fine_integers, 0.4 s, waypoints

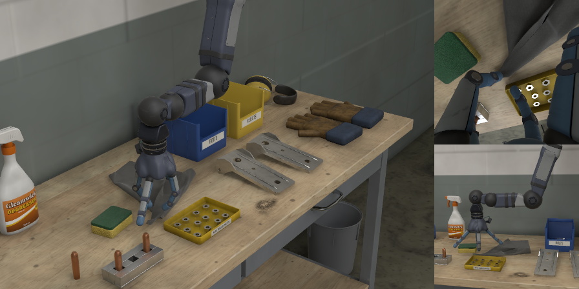R -31 369 954, 0 0 -100, -94 -34 0, 25, tips 0 -21 147, 113 0 130, 0 20 147, -115 0 129. Base. Camera -1066 1537 1848, 53 -73 -43, -81 -58 -1
-3128,36907,95435,-25672,18054,19,2545,0,-2113,14683,11349,0,13025,-9,2032,14657,-11473,2,12910,0,0,0

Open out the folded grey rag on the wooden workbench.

1718,33437,98504,-17609,26021,-48,3950,0,-2776,14685,11487,0,12891,-9,2750,14665,-11417,2,12916,7,13,0
